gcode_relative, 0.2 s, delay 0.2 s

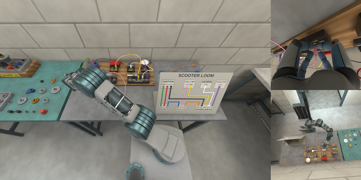R 546 406 908, 58 -35 -73, 81 30 50, 27, tips 0 -21 155, 21 0 155, 0 25 158, -26 0 157. Base. Head 2 56. Camera 9 164 1536, 56 2 -83, 3 -100 0

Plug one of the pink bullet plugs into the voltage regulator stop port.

G91 G1 X2.7 Y-1.6 Z10.2 A-0.6 B0.2 C0.0 S50.3
M100 (thumb) 0.0 -0.4 -0.1
